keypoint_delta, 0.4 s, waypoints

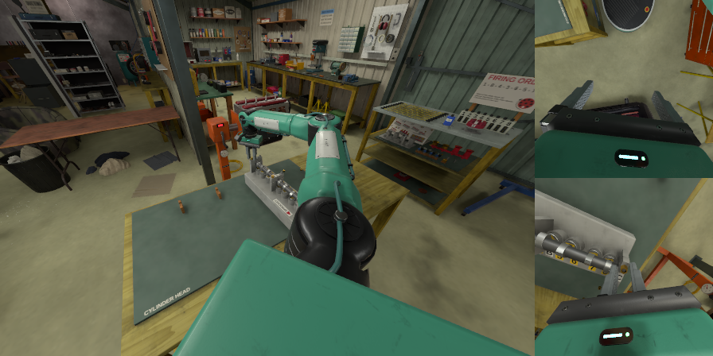R -81 491 795, 0 100 0, -93 0 36, 22. L -418 96 -223, 1 100 0, 17 0 -98, 110. Base. Head -66 38. Camera 670, 0 62 78, 100 0 0

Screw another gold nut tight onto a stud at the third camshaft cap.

R499499500480501522520501479 L500500500 B500500500 E500500
